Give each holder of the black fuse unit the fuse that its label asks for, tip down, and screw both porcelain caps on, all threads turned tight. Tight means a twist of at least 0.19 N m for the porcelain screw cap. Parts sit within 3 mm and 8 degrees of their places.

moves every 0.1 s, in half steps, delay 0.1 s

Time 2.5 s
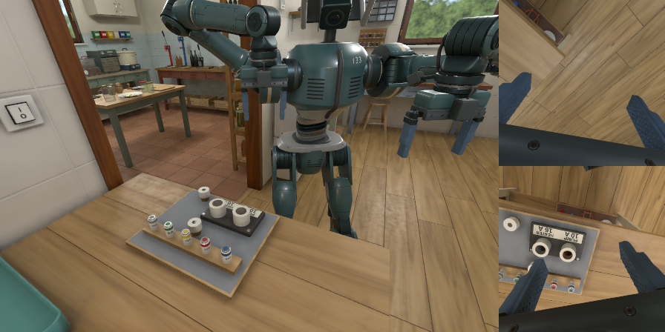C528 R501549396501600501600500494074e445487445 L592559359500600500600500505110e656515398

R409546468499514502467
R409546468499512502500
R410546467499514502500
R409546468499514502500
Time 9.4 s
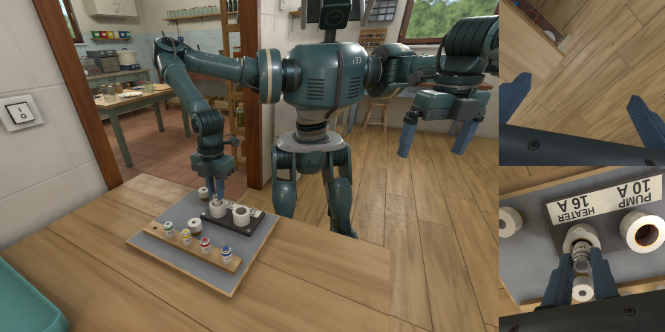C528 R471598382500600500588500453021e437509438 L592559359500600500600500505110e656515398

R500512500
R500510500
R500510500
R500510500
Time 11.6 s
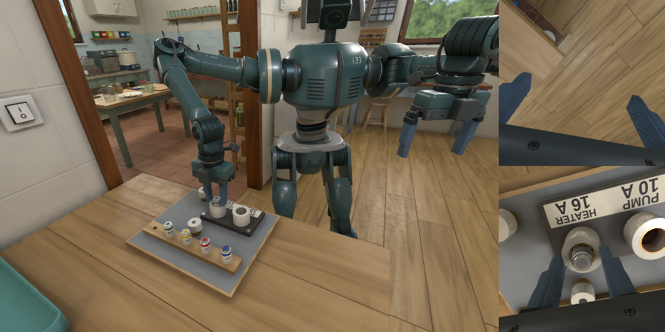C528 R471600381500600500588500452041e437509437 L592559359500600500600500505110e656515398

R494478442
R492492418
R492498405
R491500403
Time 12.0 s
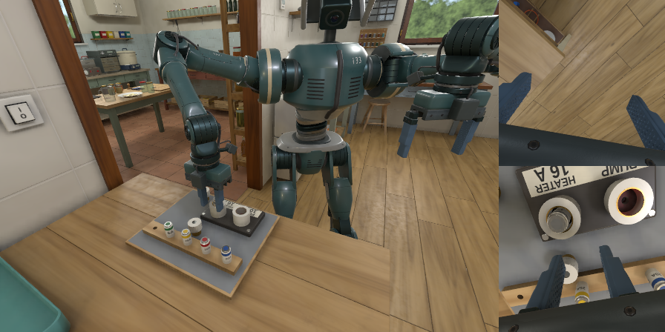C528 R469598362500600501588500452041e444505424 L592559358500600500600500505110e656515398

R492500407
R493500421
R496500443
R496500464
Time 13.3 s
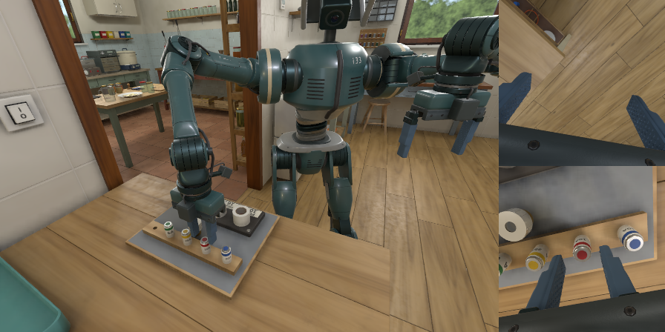C528 R468603346500600500588500452041e454510409 L592559359500600500600500505110e656515398

R500520500
hold
R500502500
R500500500500500500460
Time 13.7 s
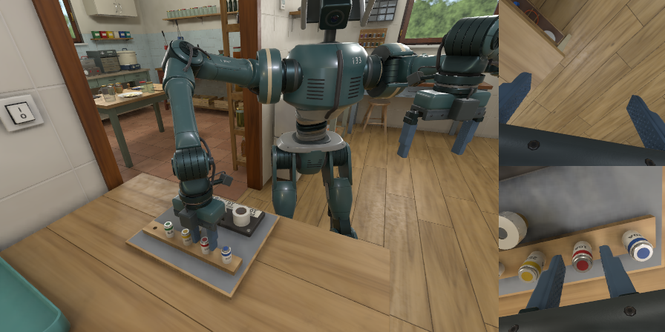C528 R468607346500600500588500452041e454511408 L592559359500600500600500505110e656515398

hold
hold
hold
hold
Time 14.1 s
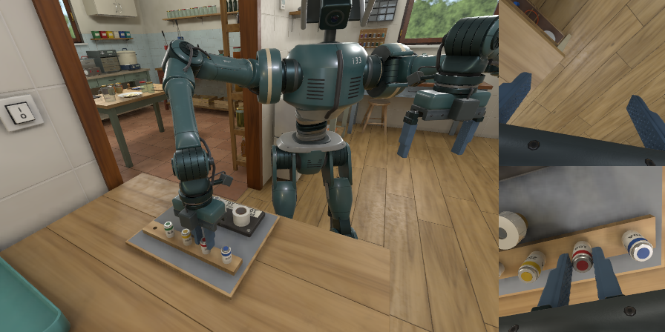C528 R468607346500600500588500452021e454511408 L592559359500600500600500505110e656515398

hold
R500496500
R500478500
R503456503
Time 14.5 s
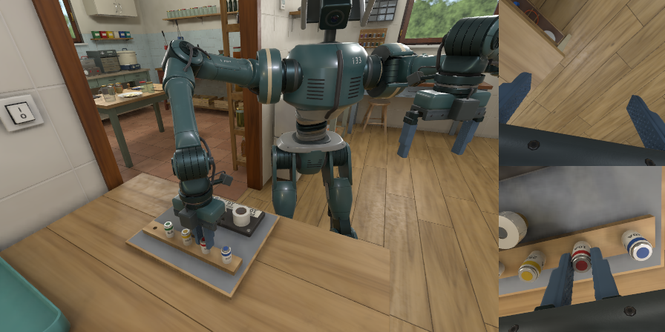C528 R468605346500600500588500452021e454510408 L592559358500600500600500505110e656515398

R516440519
R530436539
R550456561500502500500
R561484576e481474540
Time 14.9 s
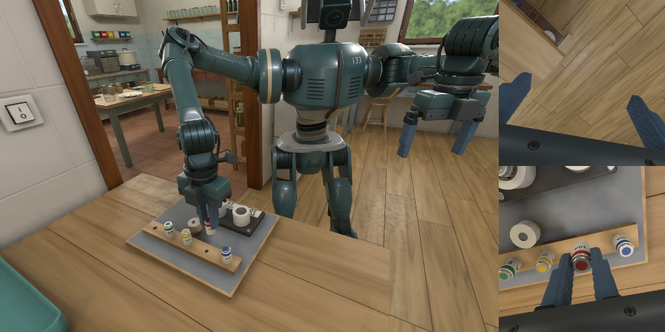C528 R475593354500600500588500452021e451502416 L592559359500600500600500505110e656515398

R565498578500500500500
R559500571
R546500555
R533500538501500498500
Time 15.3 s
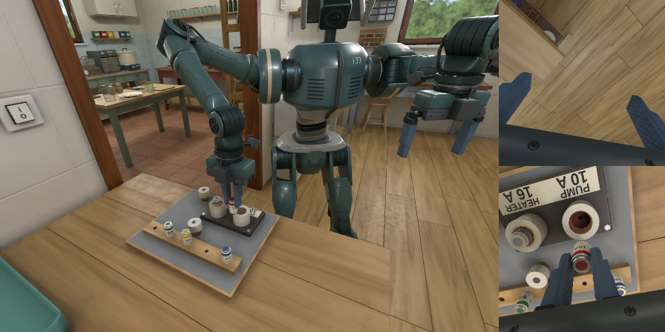C528 R487593369499600499588500452021e449498421 L592559359500600500600500505110e656515398

R516502519
R504500506
hold
hold
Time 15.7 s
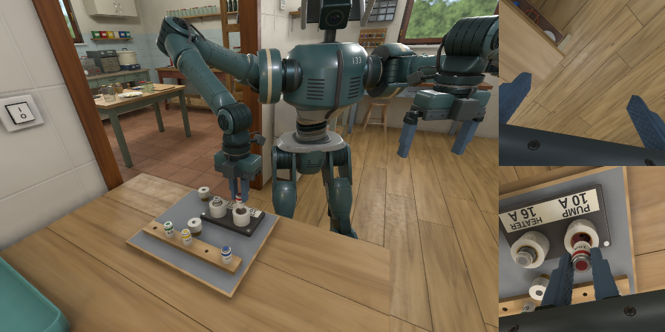C528 R489593372500600500588500452021e449498422 L592559359500600500600500505110e656515398

hold
R500506500
R501510503
R499510502
R499510502
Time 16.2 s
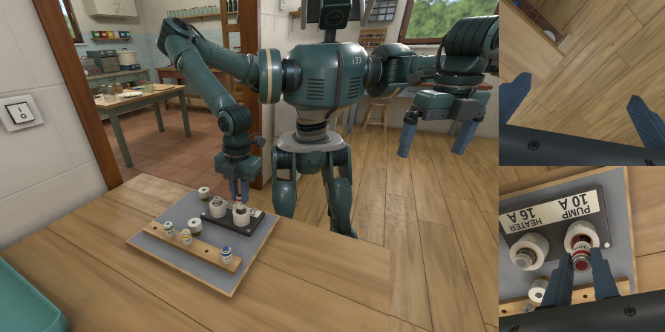C528 R489595372500600500588500452021e449498421 L592559359500600500600500505110e656515398

R500512500
R500512500
R500512500
R500512500
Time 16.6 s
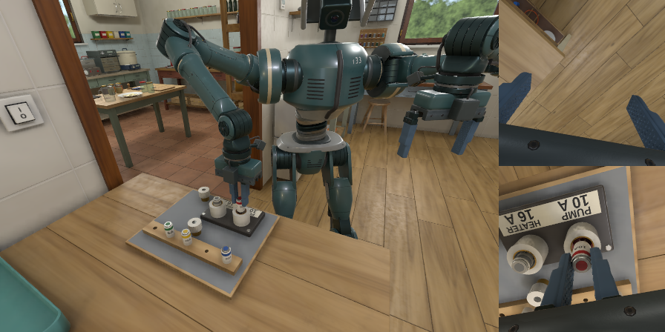C528 R489597372500600500588500452021e449499420 L592559359500600500600500505110e656515398

R500510500
R500510500
R500512500
R500512500
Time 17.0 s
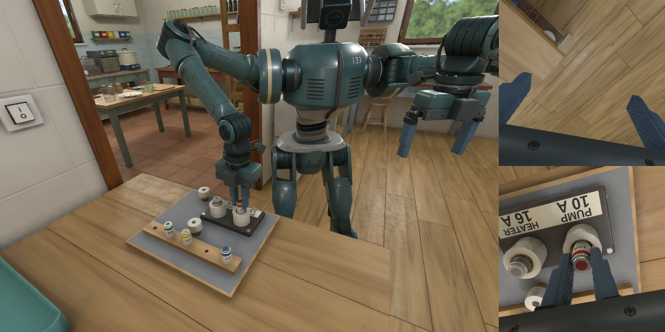C528 R489600372500600500588500452021e450500419 L592559359500600500600500505110e656515398

R500510500
R500510500
R500512500
R500512500
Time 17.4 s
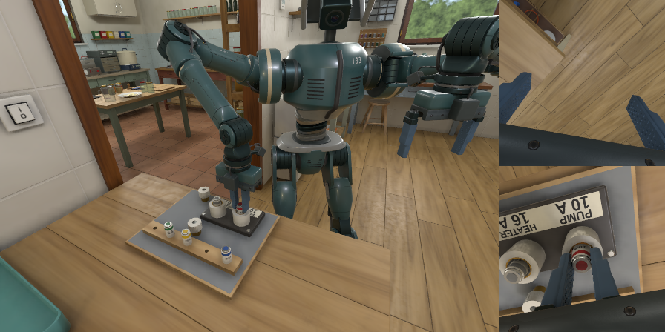C528 R489602372500600500588500452021e450501418 L592559359500600500600500505110e656515398

R500512500
hold
R500500500
hold
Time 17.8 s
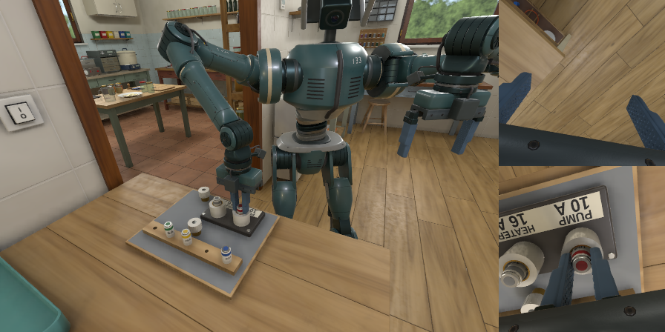C528 R489603372500600500588500452021e451501417 L592559359500600500600500505110e656515398

hold
hold
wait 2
R498500499500500500534
hold
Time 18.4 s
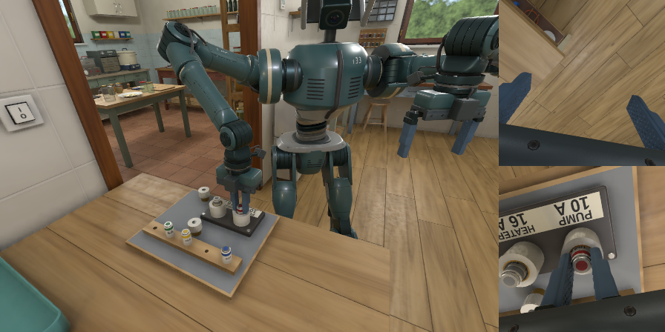C528 R489603372500600500588500452030e450501417 L592559359500600500600500505110e656515398

hold
hold
hold
hold
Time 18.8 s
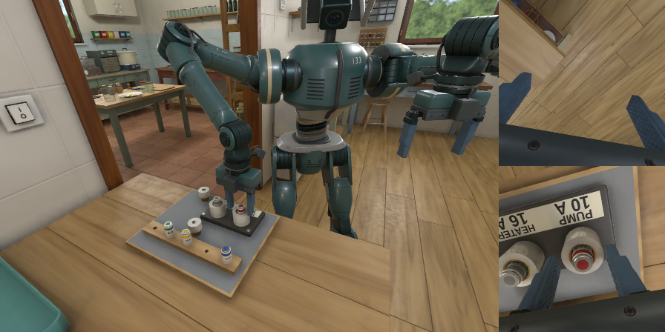C528 R489603372500600500588500452055e450501417 L592559359500600500600500505110e656515398

R500494500500496500500
R496478500500490500500
R482470497500484500500
R452478491500482500500
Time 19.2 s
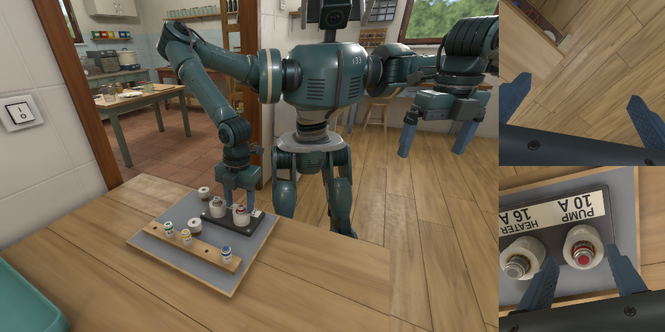C528 R486598372500600499592500460055e449500420 L592559359500600500600500505110e656515398

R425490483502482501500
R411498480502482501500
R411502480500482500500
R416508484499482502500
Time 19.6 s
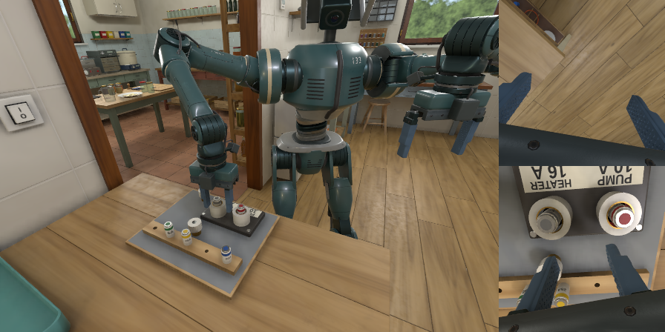C528 R470598368501600500596499471055e443505427 L592559359500600500600500505110e656515398

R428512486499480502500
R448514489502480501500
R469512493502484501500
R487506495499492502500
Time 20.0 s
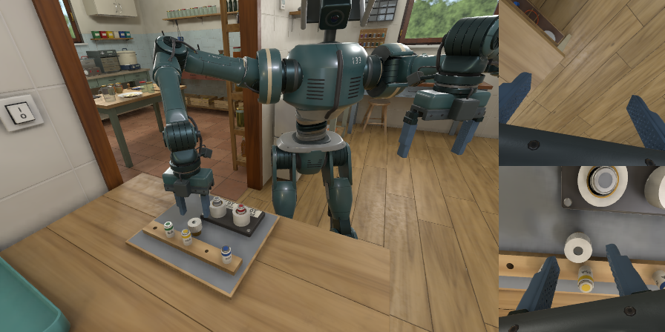C528 R458600365500600500599500484055e441509428 L592559359500600500600500505110e656515398

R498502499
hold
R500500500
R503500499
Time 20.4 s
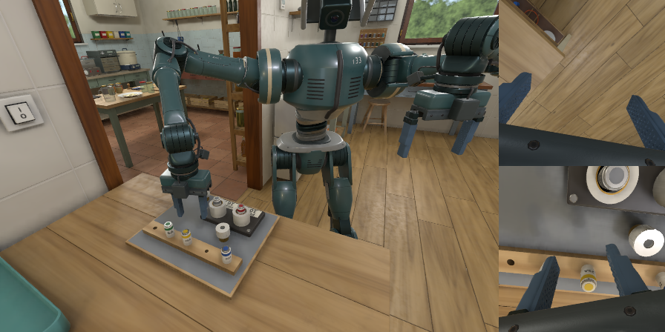C528 R458601365500600500599500485055e441509429 L592559359500600500600500505110e656515398

R515494495
R531490492
R548492486
R558500481
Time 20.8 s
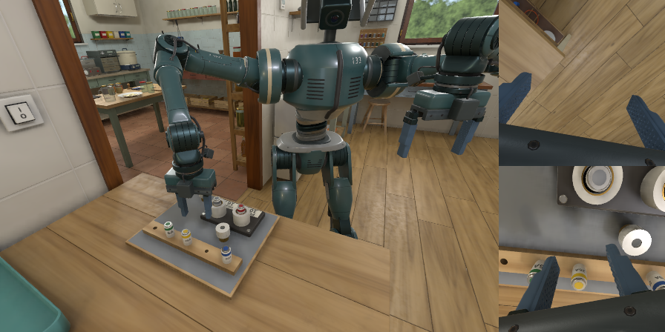C528 R464599364500600500599500485055e443507425 L592559359500600500600500505110e656515398

R553506483
R538508489
R521506495
hold
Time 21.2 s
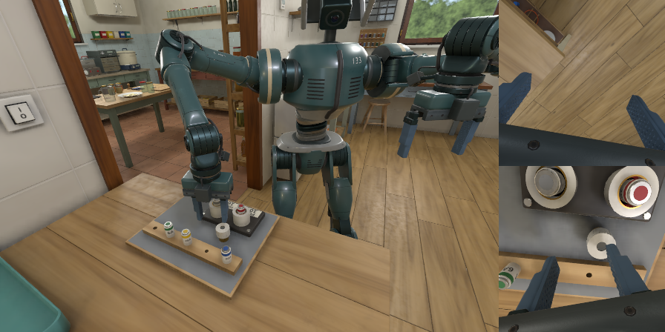C528 R472600361499600500599501485055e447505419 L592559359500600500600500505110e656515398

R500500500
hold
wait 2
R517502496
R531508490
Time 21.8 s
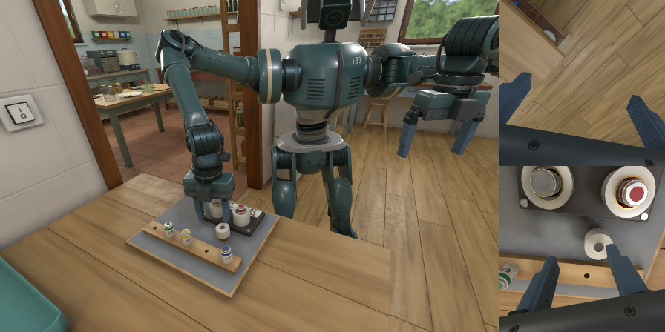C528 R473601361500600500599500485055e448505418 L592559359500600500600500505110e656515398

R527528491
R513546494
R504546500
R500532500
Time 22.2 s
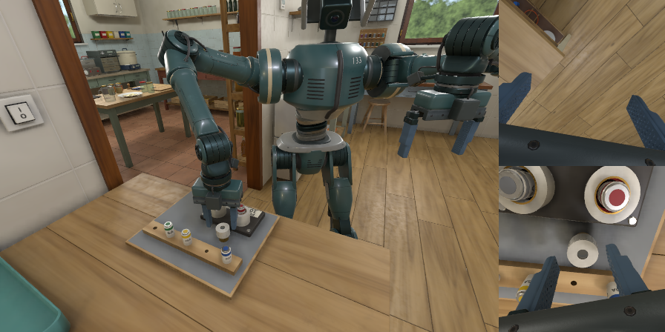C528 R477608359500600500599500485055e451507413 L592559358500600500600500505110e656515398

R500516500
hold
hold
R500500500500500500460
R500500500500500500460
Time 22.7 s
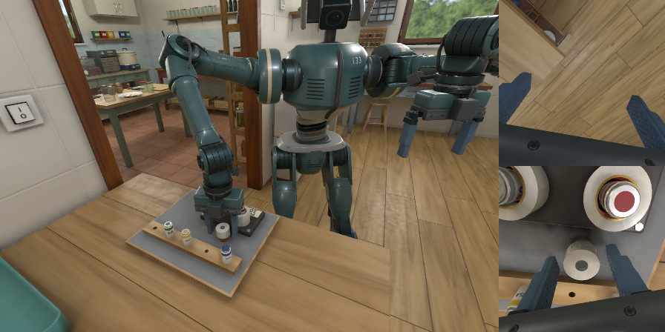C528 R477611359500600500599500485054e452508412 L592559359500600500600500505110e656515398

R500500500500500500460
R500500500500500500460
R500500500500500500464
hold
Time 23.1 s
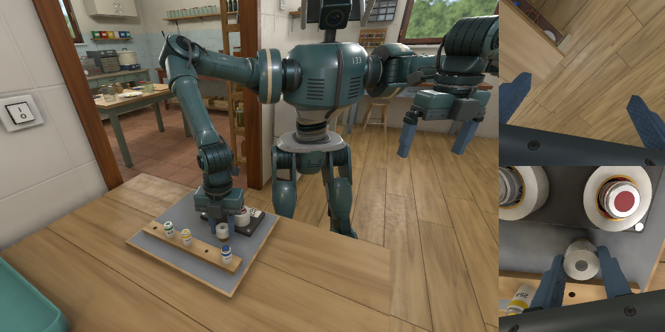C528 R477611359500600500599500485035e452508412 L592559359500600500600500505110e656515398

R500498500
R500484500
R500466500
R501444503
R506430507
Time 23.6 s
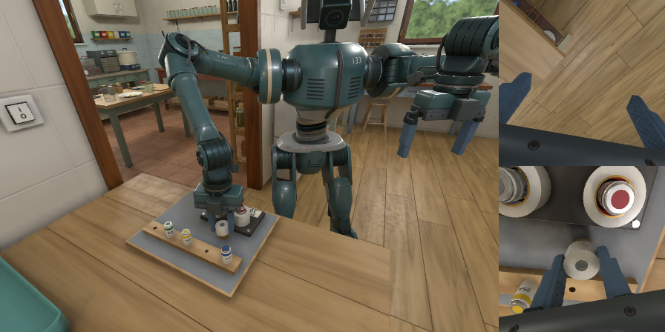C528 R477604360500600500599500485035e451505415 L592559359500600500600500505110e656515398

R518428520
R531436533501500498500e487474536
R540460542e487486529
R543486546e496488516
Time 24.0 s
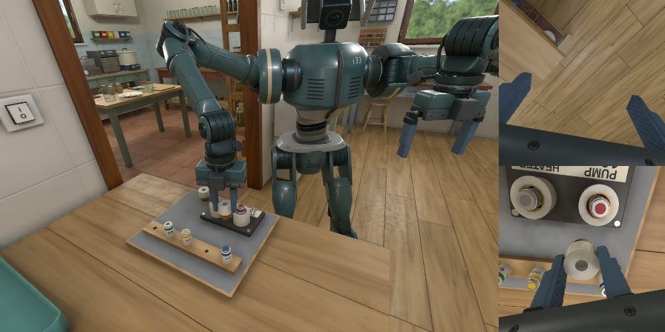C528 R482591365500600500599500485035e448500422 L592559359500600500600500505110e656515398

R535504539e502490505
R527506525e502494501
R514504514
hold
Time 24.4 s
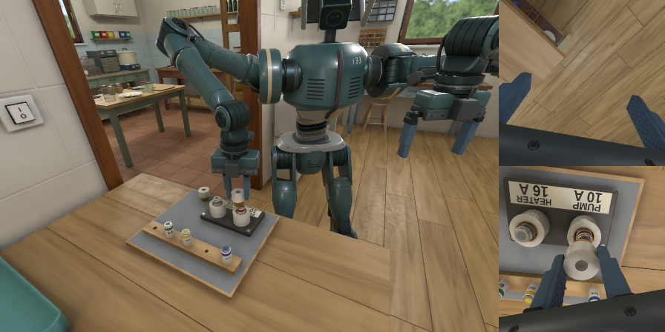C528 R489591372500600500599500485035e448498423 L592559359500600500600500505110e656515398

hold
hold
R500502500
R501506498
R499508497
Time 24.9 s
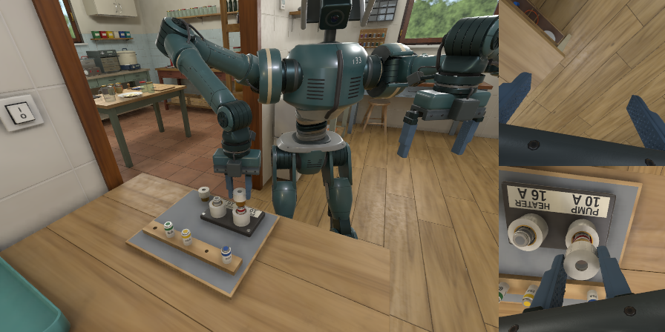C528 R489592372500600500599500485035e448498422 L592559359500600500600500505110e656515398

R499510497
R500510500
R500510500
R499512502
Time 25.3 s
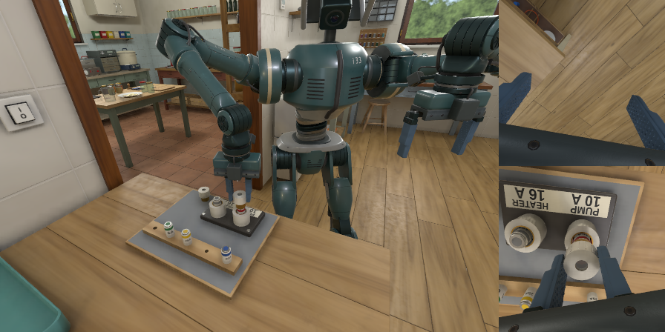C528 R489594372500600500599500485035e449499421 L592559359500600500600500505110e656515398

R500512500
R500512500
R500510500
R500510500
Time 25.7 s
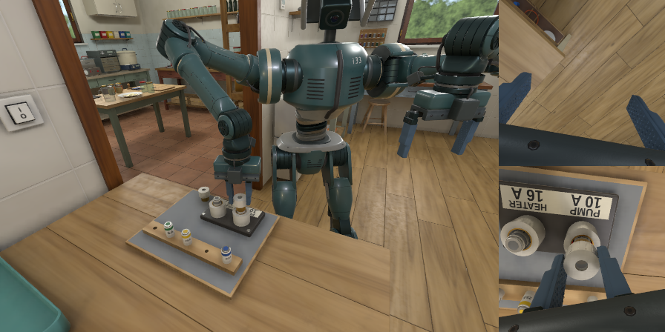C528 R489596372500600500599500485035e449500420 L592559359500600500600500505110e656515398

R500510500
R500508500
R500506500
R500506500
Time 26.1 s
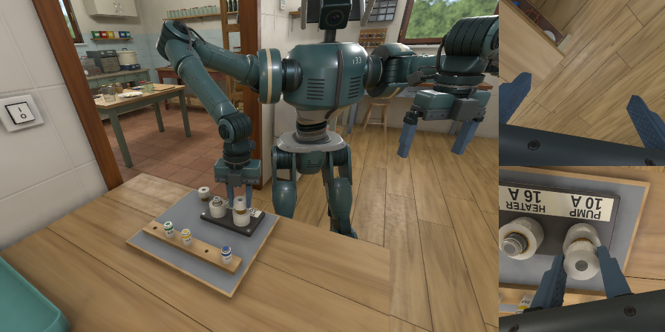C528 R489598372500600500599500485035e449500419 L592559359500600500600500505110e656515398

R500508500
R500508500
R500500500
hold
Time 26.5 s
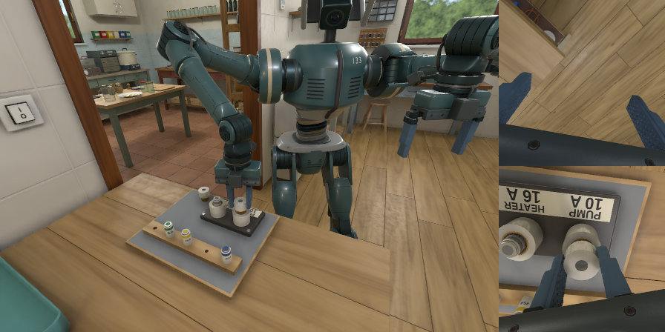C528 R489599372500600500599500485035e450500419 L592559359500600500600500505110e656515398

hold
hold
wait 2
R500500500498546499500
R500502500498592499500
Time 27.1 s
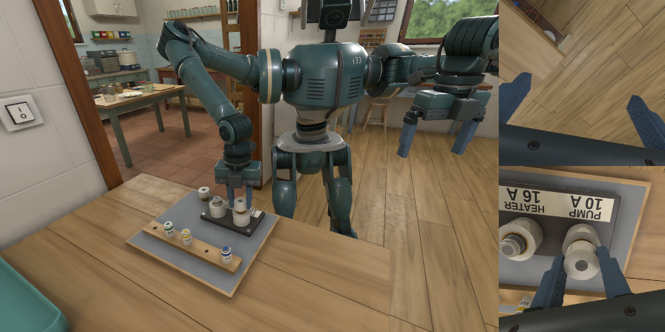C528 R489599372500600500598500481035e450500419 L592559359500600500600500505110e656515398

R500502500498610499500
R500504500498612499500
R500504500499612497500
R501504498499612497500
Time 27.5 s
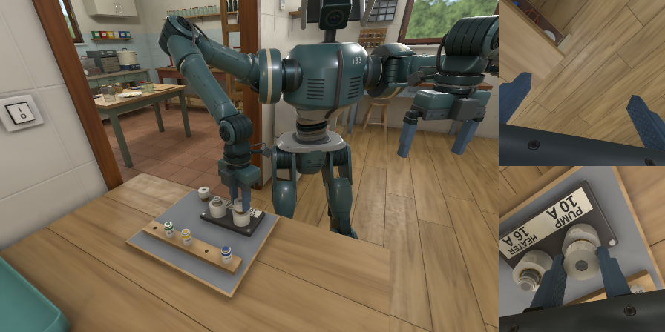C528 R489599372500600500554500416035e453496417 L592559359500600500600500505110e656515398

R501504498498612499500
R501504498498612499500e513488494
R501504498498612499500e506496496
R501504498498612499500e501502498
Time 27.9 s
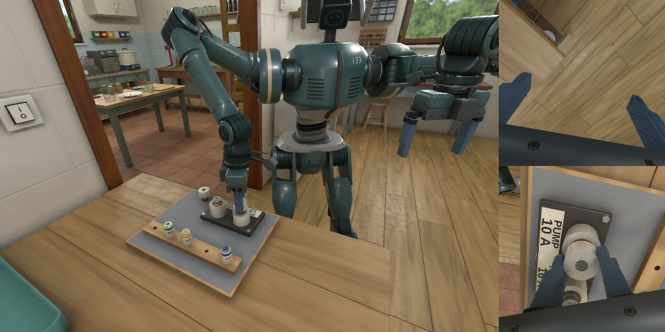C528 R489599372500600501463501407035e455494416 L592559359500600500600500505110e656515398

R501504496498612499500e501502498
R501504496497612501500e498504499
R500504496497612501500e501502498
R500504496497612501500e501502498
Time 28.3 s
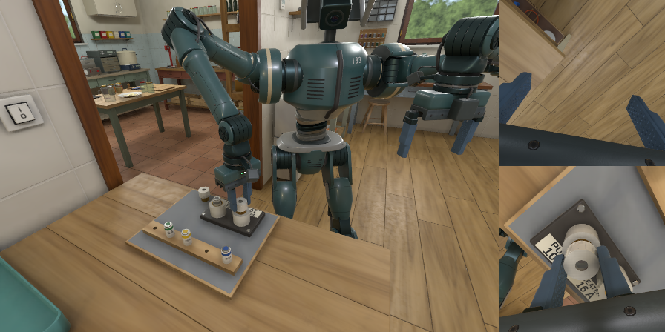C528 R489599373500600501406501465035e455494416 L592559359500600500600500505110e656515398

R500504496497612501500e501500498
R500504496497614501500e506496496
R500504496497612501500e503498497
R498504495497612501500e503500497
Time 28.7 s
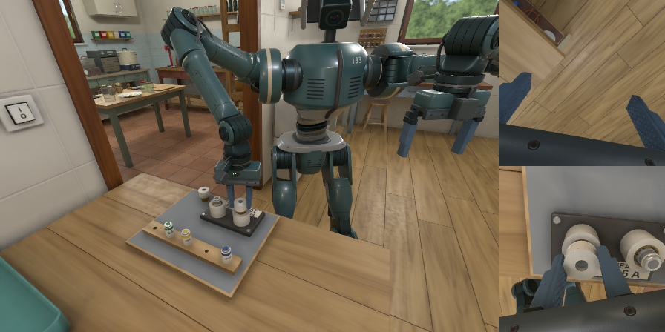C528 R489599373501600500412500547035e455494416 L592559359500600500600500505110e656515398

R498504495498612499500e501502498
R497504497498612499500e505496498
R497502497500612500500e501502498
R497502497500612500500e503500497
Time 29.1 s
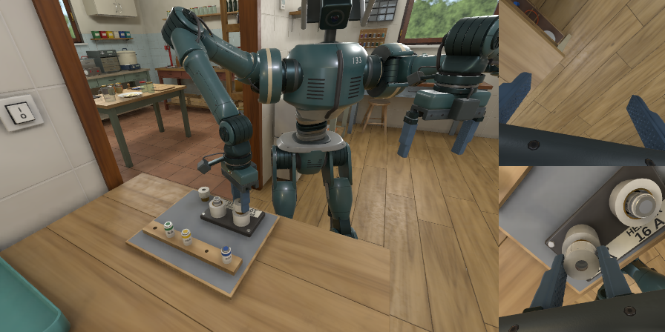C528 R489600372500600500465500594035e456494416 L592559359500600500600500505110e656515398

R497500497498612499500
R497500497500604500500
R498500499499566502500
hold
